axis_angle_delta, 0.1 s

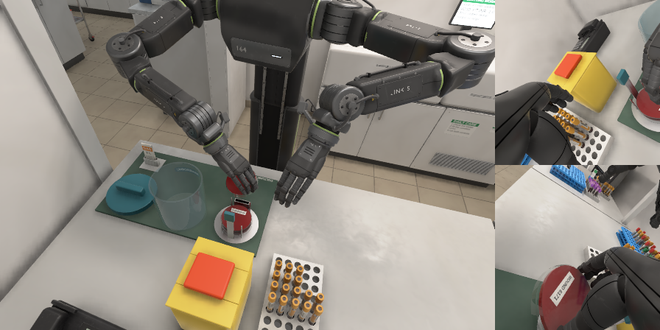R 456 89 134, -9 8 -99, 26 96 6, 81, tips 12 -7 104, 18 88 105, 3 86 105, -10 79 102, -23 82 89. L 492 238 227, 0 -1 -100, -95 30 0, 81, tips 13 20 98, 18 -98 99, 3 -99 100, -11 -99 97, -23 -95 80. Base. Camera 912 297 711, -64 -27 -72, -40 91 2

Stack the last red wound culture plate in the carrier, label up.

right position: 1.6 0.6 -1.0; rotation: -0.11 -0.67 0.73 11.6; gripper: 6.6; thumb: 0.1 2.0 0.3; index: -0.1 -0.7 0.2; middle: 0.0 -0.7 0.0; ring: 0.0 0.0 0.0
left position: 0.0 0.0 0.0; thumb: 0.0 0.1 -0.1; index: 0.0 -0.1 0.0; ring: 0.0 0.0 0.0; little: 0.0 -0.1 -0.1
